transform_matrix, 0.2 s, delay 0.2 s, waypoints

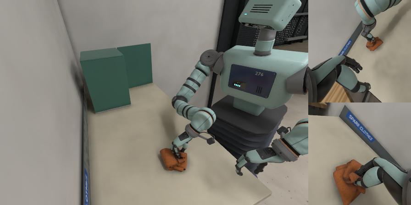R 510 -63 46, 3 -1 -100, 87 -49 3, 0, tips 10 31 105, 22 41 105, 3 46 106. L 447 181 134, 4 -3 -100, -73 68 -5, 40, tips 13 -13 105, 18 -66 105, 3 -66 105. Base. Camera 864 229 590, -53 -68 -51, -77 63 -4
right matrix: 0.488 0.872 0.032 0.510 0.873 -0.488 -0.014 -0.063 0.003 0.035 -0.999 0.046; gripper: 0.000; thumb: 0.010 0.031 0.105; index: 0.022 0.041 0.105; middle: 0.003 0.046 0.106
left matrix: -0.681 -0.731 0.040 0.447 -0.732 0.680 -0.034 0.181 -0.002 -0.052 -0.999 0.134; gripper: 0.040; thumb: 0.013 -0.013 0.105; index: 0.018 -0.066 0.105; middle: 0.003 -0.066 0.105
base: 0.000 0.000 0.000

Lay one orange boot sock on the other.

right matrix: 0.492 0.870 0.022 0.507 0.870 -0.492 -0.015 -0.062 -0.002 0.027 -1.000 0.041; thumb: 0.014 0.050 0.098; index: 0.017 0.032 0.101; middle: 0.004 0.038 0.102
left matrix: -0.681 -0.731 0.040 0.448 -0.732 0.680 -0.034 0.181 -0.002 -0.052 -0.999 0.133; thumb: 0.013 -0.012 0.104
